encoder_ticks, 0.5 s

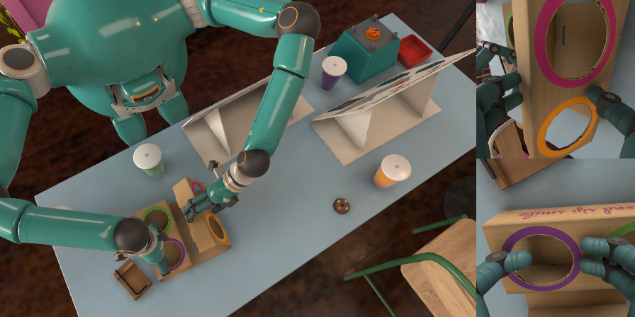R joints 103 56 -78 90 92 -79 -120, 554 -146 813, -1 5 -100, -100 6 1, 46, tips 0 -32 130, 12 31 130, -12 31 131. L joints 132 51 -121 94 -23 33 111, 529 -3 869, -3 -60 -80, 5 79 -60, 70, tips 0 43 144, 12 -44 147, -12 -43 145. Torso joints 395. Base. Camera 786 -31 1706, -38 20 -90, 48 88 -1
3222,2685,1156,3066,3096,1148,677,46,0,-32,130,12,31,130,-12,31,131,3554,2633,676,3114,1783,2422,3306,70,0,43,144,12,-44,147,-12,-43,145,395,0,0,2048

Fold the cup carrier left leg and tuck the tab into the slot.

3212,2687,1153,3073,3085,1164,681,50,0,-32,130,12,38,136,-12,31,131,3559,2639,677,3113,1783,2430,3305,104,0,61,146,12,-60,147,-12,-60,147,394,0,0,2048
